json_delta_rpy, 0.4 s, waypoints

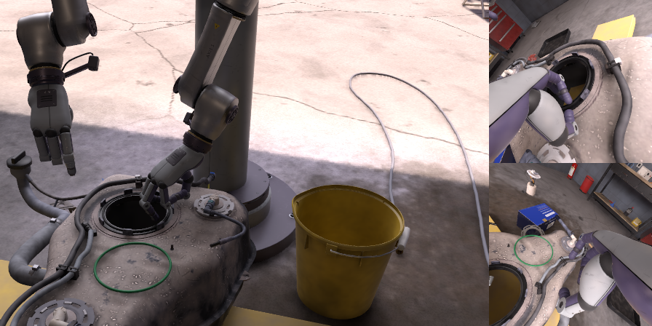R 624 -233 515, 1 10 -100, 96 27 3, 32, tips 17 14 124, 26 89 125, 6 36 99, -11 30 88. L 493 -66 352, -3 4 -100, -64 76 5, 25, tips 17 -38 113, 24 -65 114, 5 -94 138, -11 -30 88. Camera 1513 129 1048, -87 -3 -49, -7 100 6

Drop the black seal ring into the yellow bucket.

{"right": {"position": {"x": 0.1, "y": 0.1, "z": 0.0}, "thumb": {"thumb_x": -0.1, "thumb_y": -0.7, "thumb_z": -0.7}, "index": {"index_x": -0.1, "index_y": 0.1, "index_z": -0.1}, "middle": {"middle_x": 0.0, "middle_y": 0.4, "middle_z": 0.3}, "ring": {"ring_x": 0.0, "ring_y": 0.4, "ring_z": -0.8}}, "left": {"position": {"x": -3.1, "y": 2.3, "z": 5.5}, "rotation": {"roll": 0.1, "pitch": 0.2, "yaw": 0.0}, "grip": 0.23, "thumb": {"thumb_x": 0.1, "thumb_y": -0.5, "thumb_z": -0.5}, "index": {"index_x": -0.3, "index_y": 0.8, "index_z": -0.1}, "ring": {"ring_x": 0.0, "ring_y": -0.2, "ring_z": -0.6}}}
